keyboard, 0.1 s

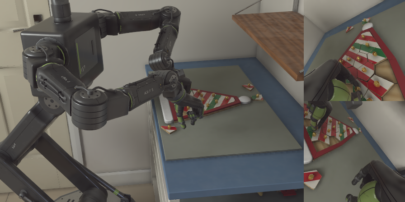R 97 680 1192, 1 100 0, 82 -1 58, 12, tips 15 28 124, 15 66 126, 7 43 74, -10 40 66, -21 39 59. L 94 718 1447, 0 100 0, -77 0 -64, 3, tips 16 -33 125, 16 -58 126, 7 -45 63, -10 -43 56, -22 -42 51. Base. Camera 757, -2 44 90, 100 4 0

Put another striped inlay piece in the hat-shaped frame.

R> x1 L> d1 r10 z7 thumb 0 3 0 index 0 -4 0 middle 0 0 2 ring 0 1 2
